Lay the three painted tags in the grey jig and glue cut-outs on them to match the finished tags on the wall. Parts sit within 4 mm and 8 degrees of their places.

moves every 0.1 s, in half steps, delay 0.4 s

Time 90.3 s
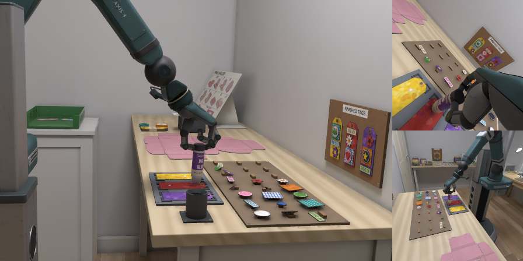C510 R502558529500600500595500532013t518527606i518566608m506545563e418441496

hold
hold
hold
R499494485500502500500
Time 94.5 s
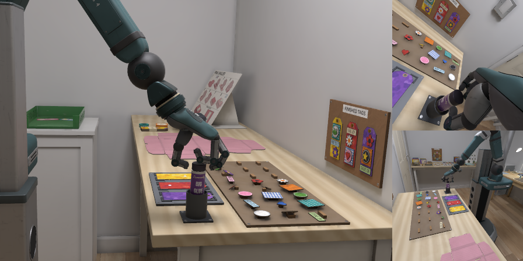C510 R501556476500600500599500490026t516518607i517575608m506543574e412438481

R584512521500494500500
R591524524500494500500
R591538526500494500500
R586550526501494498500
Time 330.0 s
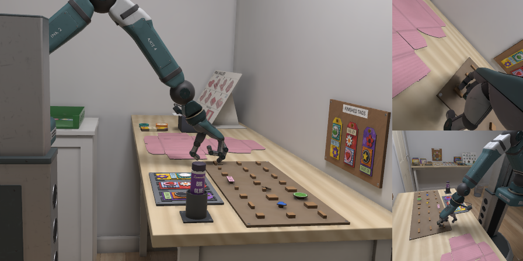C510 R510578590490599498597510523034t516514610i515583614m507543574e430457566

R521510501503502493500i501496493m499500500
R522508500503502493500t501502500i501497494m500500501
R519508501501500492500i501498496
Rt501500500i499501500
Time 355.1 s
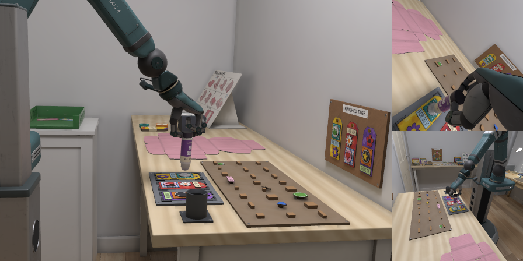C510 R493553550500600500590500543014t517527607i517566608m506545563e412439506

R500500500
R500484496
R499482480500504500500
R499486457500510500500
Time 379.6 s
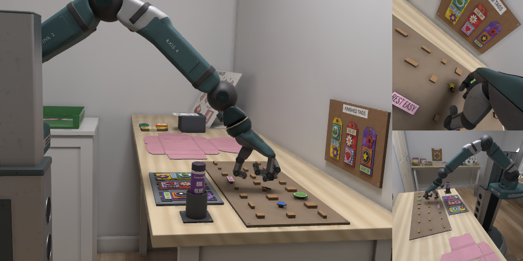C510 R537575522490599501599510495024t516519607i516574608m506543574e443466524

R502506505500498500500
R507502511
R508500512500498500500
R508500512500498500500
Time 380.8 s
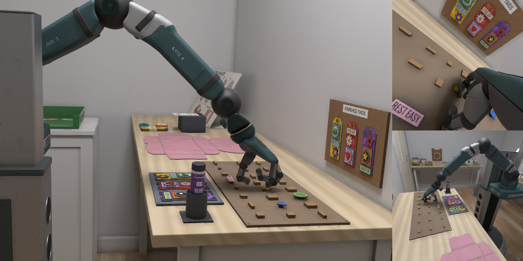C510 R540578526489599500599511497024t516519607i516574607m506543574e446470525

R504490489
hold
hold
hold
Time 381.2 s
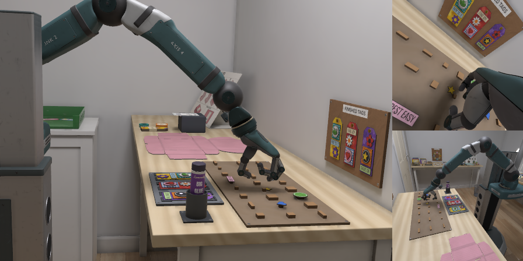C510 R540574524488599500599512496024t516519607i516574607m506543574e445468525

R514498486501504492500t501504500i501495500
R528498472499506485500
R532500465499504485500i501495500
R532500467499504485500t500503499i500495500
R519500479
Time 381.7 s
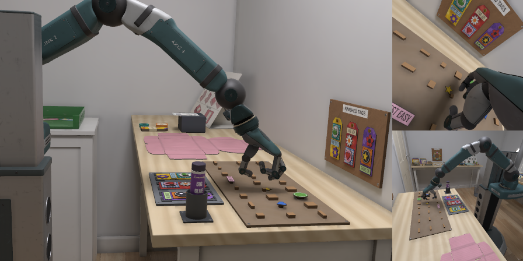C510 R541573523487599500599513496024t516519607i516574607m506543574e445468524

R505500491500502496500t500503500i500497500
hold
R500500500t500503500
Rt500499500i500499500 B501500500
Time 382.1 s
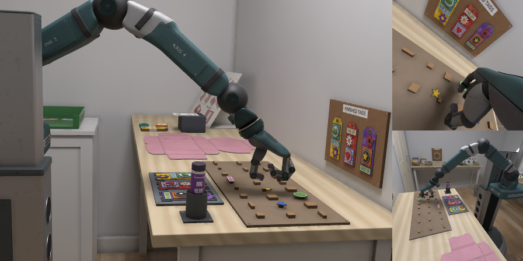C510 R548573517498600500600502492017t517524607i517568607m506543574e446470522

Rt500502500 B509500500
Rt500501500i500498500m500500499 B521500500
Ri500501500m499500500 B528500500
Ri500501500 B524500500
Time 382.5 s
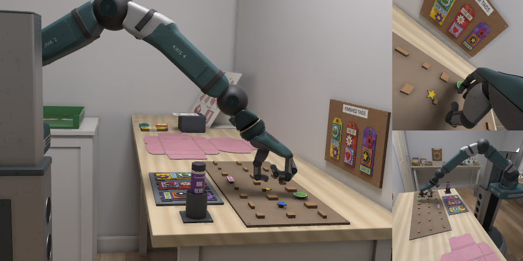C510 R549573516500600500600500491012t517527606i517565607m506543574e447471521

Ri500501500m500500501
hold
hold
hold
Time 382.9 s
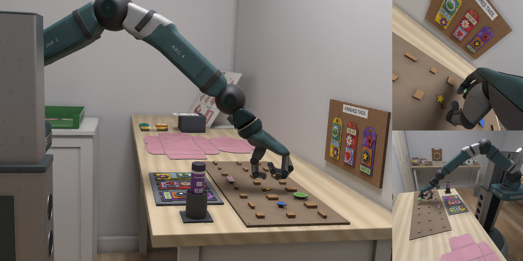C510 R547573524500600500600500491010t517528606i518564608m506543574e445471529

hold
hold
R500512500
R500522500
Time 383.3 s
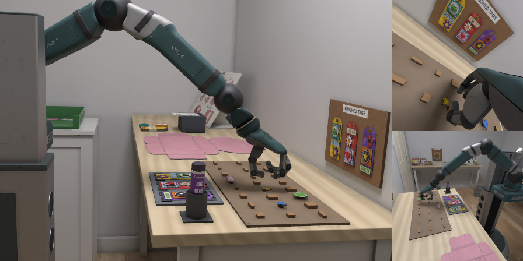C510 R547573526500600500600500491011t517528606i518565608m506543574e445471531

R500526500
R499528497
R498524499
R500520500
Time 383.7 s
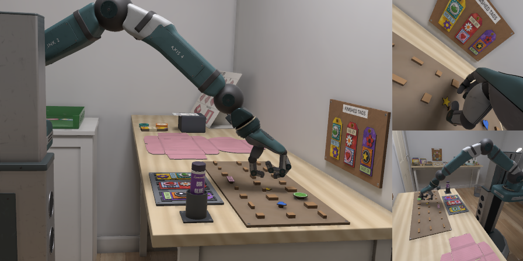C510 R547574526500600500600500491011t517528606i518565608m506543574e445471531

R500514500
R500510500
hold
hold
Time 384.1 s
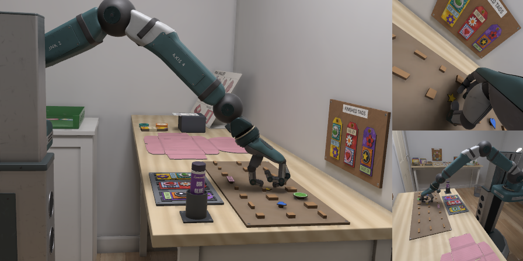C510 R547580526500600500600500491011t517528606i518565608m506543574e447474531

Rt501505500i501496500
hold
Ri500496500
Ri500496500
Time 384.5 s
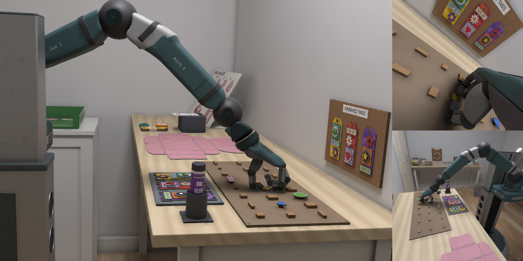C510 R547582526500600500600500491011t517528606i518565607m506543574e448476531

Ri500496501
Rt500502500i500496501
Rt500499500i500500499
Rt500501498i500499498m500500497
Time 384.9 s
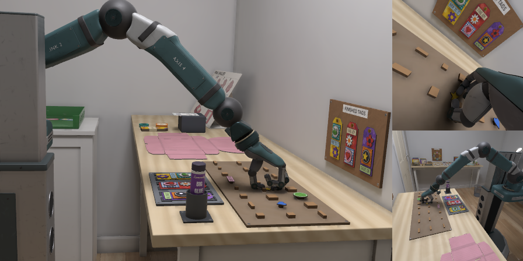C510 R547582526500600500600500491004t518533606i518561607m506543574e448476531

hold
Rt500502499i500497500m500500497
Rm500500497
Rm500500497
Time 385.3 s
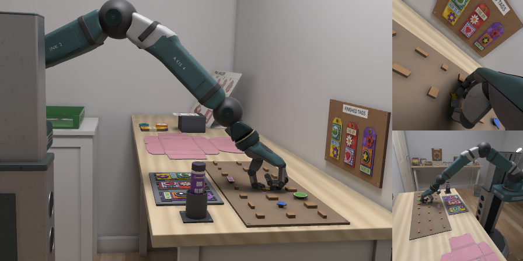C510 R547582526500600500600500491003t518533607i518559607m506543574e448475531

Rm500500497
Rm500500497
R500494500
R498484499
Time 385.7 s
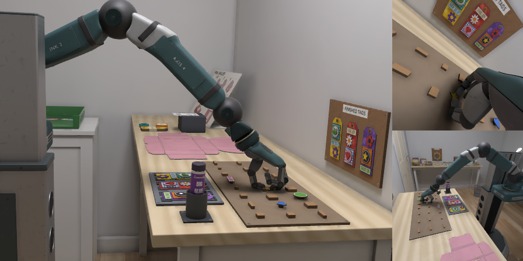C510 R547582526500600500600500491003t518533606i518559608m506543570e448475531

R494468500
R485456501
R458462503
R430476505
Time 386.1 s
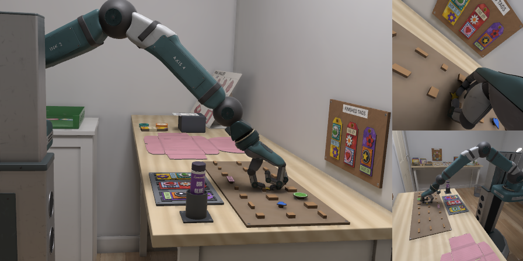C510 R547581526500600500600500491003t518533606i518559608m506543567e448475531

R410488507
R399498507
R397504506
R395504507
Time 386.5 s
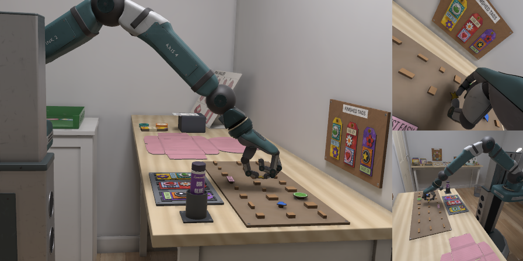C510 R540574526500600500600500491003t518533606i518559608m506543567e443468531

R395504507
R397504506
R402504506501502503500
R410502507
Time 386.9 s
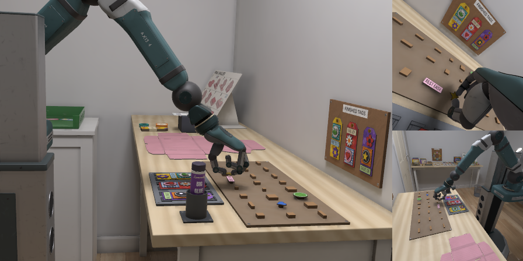C510 R519573528501600500600499491003t518533606i518559608m506543567e432456532

R430502505
R452502503
R476502502
hold
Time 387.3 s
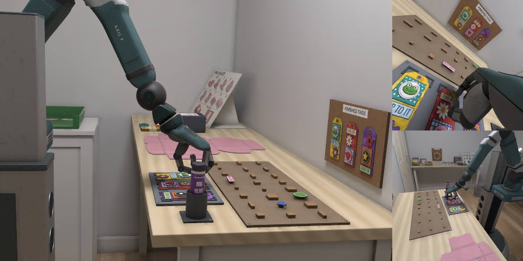C510 R496574529501600500600499490003t518533606i518559608m506543567e422447533

hold
hold
Ri501497498m500501499 B499500500
B490500500
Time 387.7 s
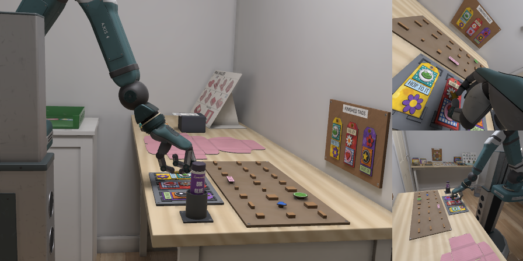C510 R487574530500600500599500490003t518533606i518559608m506543567e416444533

B476500500
B461500500
B453500500
B454500500
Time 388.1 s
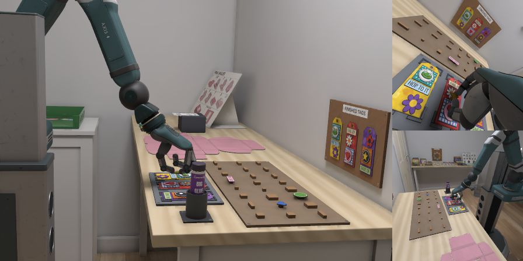C510 R487574529500600500600500490003t518533606i518559608m506544566e416444533

B464500500
B479500500
hold
hold
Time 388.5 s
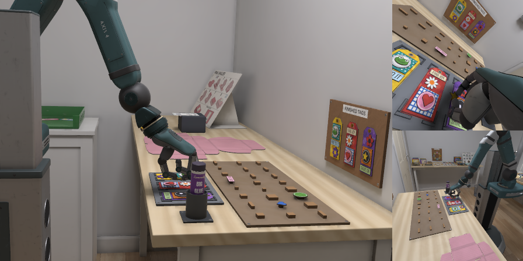C510 R490574512500600500599500490004t518533606i519559608m506544566e419444518

hold
hold
hold
hold
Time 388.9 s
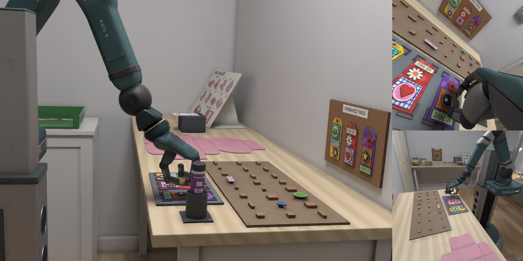C510 R491574505500600500600500490004t518533606i519559608m506544566e420444508

R500512500500502500500
R501524498
R500526500500502500500
R500520500
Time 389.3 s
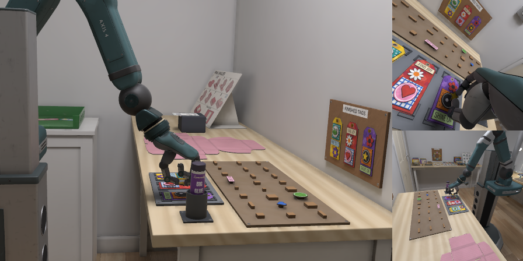C510 R491574505500600500600500490004t518533606i519559608m506544566e420444508

R498514499
R500508500500500500500t500501500
Ri500499500
Rt500499500i500501500
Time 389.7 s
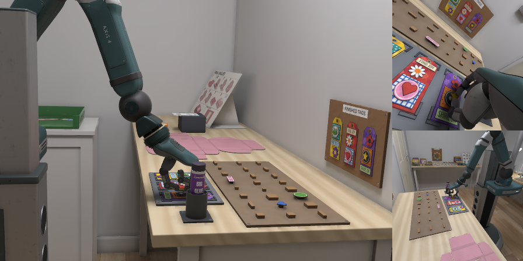C510 R491578505500600501599500489004t518533606i519559608m506544566e424446508

Rt500497499i500504500
Rt500495501i500505500
Rt500497500i499505500m500499503
Rm500499505
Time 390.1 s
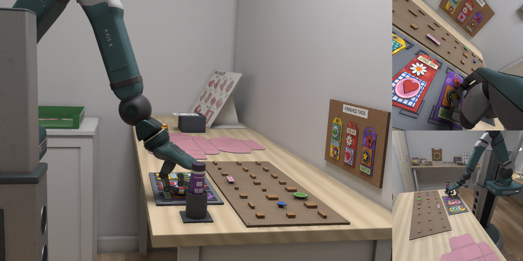C510 R491580505500600501599500489004t518533607i519559608m506544566e426447508

Ri499501500m500500506
Rm500500505
hold
Rm500500502
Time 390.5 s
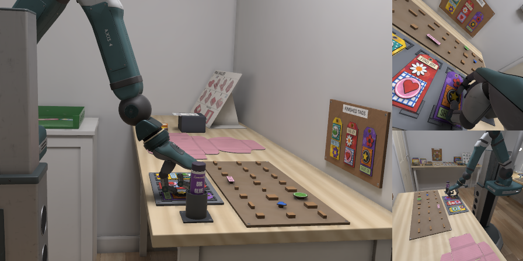C510 R491580505500600501599500489010t518529607i518564608m506544567e426447508

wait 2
R500492500
R500484500t499494500i499506500
R499470504t497485504i497517505
R497462514500496500500t497486506i498515505
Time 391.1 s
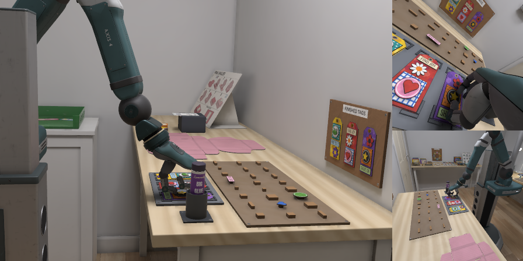C510 R491580505500600501599500489010t518529606i517565608m506543574e426447508

R493470540499490502500t497489505i499511504
R491484565500484504500
R487492585500478506500
R484498599499474508500t500499500
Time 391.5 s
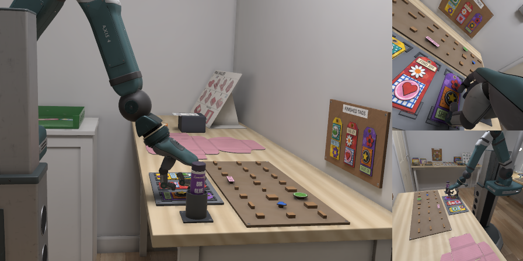C510 R491576505500600501599500489020t517523607i516571609m506544574e422445508

R484500605500474506500t501500500
R486500606500474506500
R486500599500476506500
R486502587500478506500
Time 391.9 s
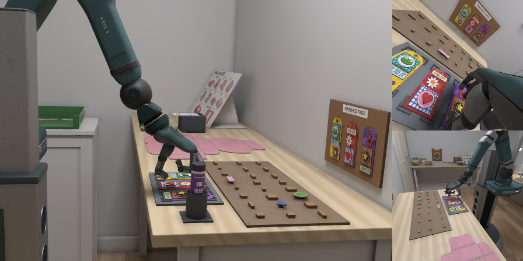C510 R489572517497600500600503501036t514512612i515582613m506544574e417442513

R489508564500484504500
R493514540501490503500
R497512520
hold
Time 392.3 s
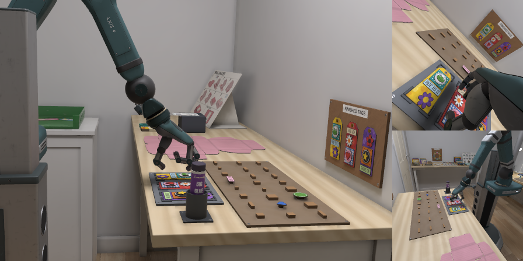C510 R486572538492600498598508520036t515512612i515582613m506544574e417442520

R499500504500500500500
hold
hold
hold
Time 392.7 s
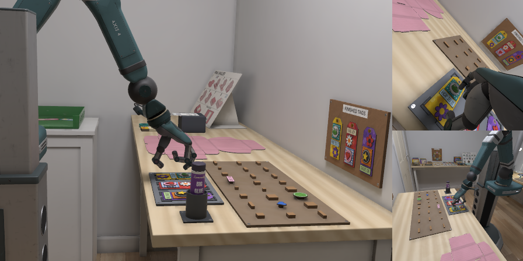C510 R484574547490599497595510528036t515512612i515582613m506544574e418443524

R500508500
R502516501
R502516501
R500512500
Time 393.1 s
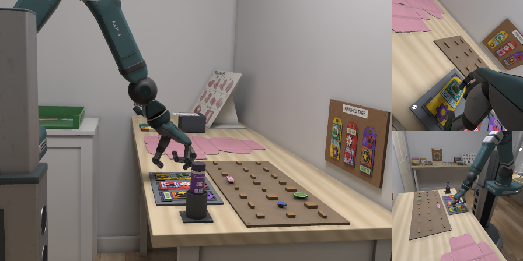C510 R484574548490599497595510528036t515512612i515582613m506544574e418444524

R500508500
R499504502
hold
R499502504
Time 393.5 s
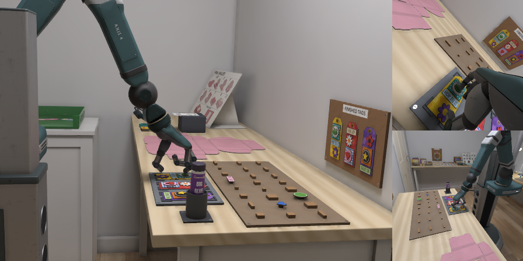C510 R484577548490599497595510528036t515512612i515582613m506544574e421445525

R498502506500498500500
R498502506
R499502504
Ri499501501
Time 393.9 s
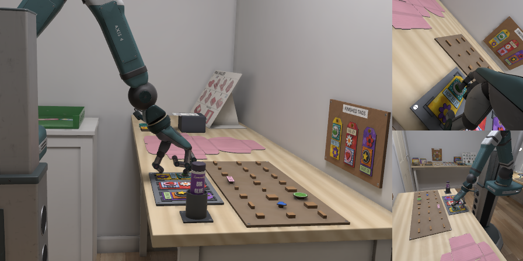C510 R484577548490599497595510528036t515512612i515582613m506544574e421445525

hold
hold
R501504498
R503504497
